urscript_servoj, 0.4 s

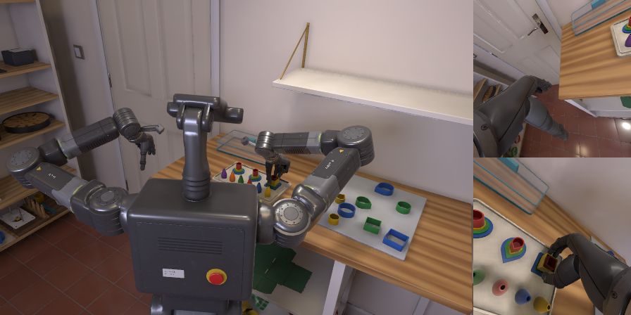R joints 120 40 -118 112 68 -81 105, 510 -209 49, 0 0 -100, 85 -53 0, 41, tips 15 18 124, 24 74 125, 7 74 126, -10 43 56, -22 41 51. L joints 103 68 -78 123 74 -84 55, 447 271 135, 0 0 -100, -100 0 0, 96, tips 15 12 123, 21 -106 124, 4 -106 125, -13 -107 122, -28 -104 102. Torso joints 252. Base. Camera -617 -131 758, 87 5 -49, 8 -100 2
servoj([2.0978, 0.7064, -2.0552, 1.9556, 1.1810, -1.4158, 1.8378]) # right
rq_move(146) # right
set_thumb([0.015, 0.018, 0.124]) # right
set_index([0.024, 0.074, 0.125]) # right
set_middle([0.007, 0.074, 0.126]) # right
set_ring([-0.010, 0.043, 0.056]) # right
set_little([-0.022, 0.041, 0.051]) # right
servoj([1.8058, 1.1919, -1.3540, 2.1534, 1.2912, -1.4693, 0.9566]) # left
rq_move(0) # left
set_thumb([0.015, 0.012, 0.123]) # left
set_index([0.021, -0.106, 0.124]) # left
set_middle([0.004, -0.106, 0.125]) # left
set_ring([-0.013, -0.107, 0.122]) # left
set_little([-0.028, -0.104, 0.102]) # left
set_torso([0.252])
set_base([0.000, 0.000, 0.0000])

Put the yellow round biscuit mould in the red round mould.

servoj([2.1719, 0.7843, -2.0164, 2.0028, 1.2276, -1.4352, 1.7182]) # right
rq_move(97) # right
set_thumb([0.015, 0.010, 0.124]) # right
set_index([0.024, 0.084, 0.125]) # right
set_middle([0.007, 0.084, 0.126]) # right
set_ring([-0.010, 0.041, 0.063]) # right
set_little([-0.022, 0.040, 0.057]) # right
servoj([1.8064, 1.1919, -1.3537, 2.1547, 1.2914, -1.4702, 0.9577]) # left
set_base([0.000, 0.000, 0.0002])
